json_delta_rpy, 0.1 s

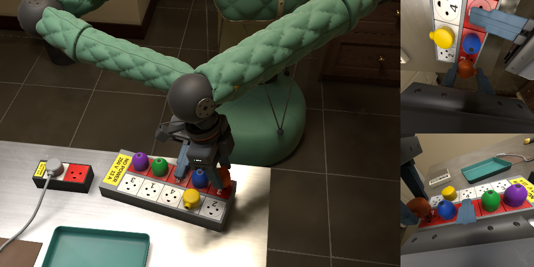R 884 -290 53, 87 -35 -33, -38 -93 -1, 0. L 914 -203 87, 10 25 -96, -93 37 0, 42. Camera 1450 -251 836, -65 1 -76, 4 100 -2

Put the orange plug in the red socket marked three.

{"left": {"position": {"x": -0.5, "y": -0.6, "z": 0.1}, "rotation": {"roll": -1.3, "pitch": 0.8, "yaw": -0.1}, "grip": 0.30}}
